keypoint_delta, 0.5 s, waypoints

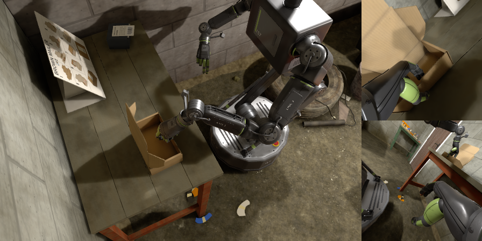R 112 1373 1123, -3 93 -37, -7 -37 -93, 70, tips 15 4 124, 24 89 125, 6 89 126, -10 40 66, -21 39 59. L -79 1146 571, -3 100 -1, 98 3 21, 39, tips 15 -19 124, 24 -74 125, 6 -74 125, -10 -41 64, -22 -40 58. Base. Camera 1995, -2 87 49, 100 2 0

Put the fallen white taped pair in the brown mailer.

R500500500500498496501501504t500500500m500500500r500500500l500500499 L509441504522500506479499496t500511500i500489500m500488500r500501503l501501502 B500500500
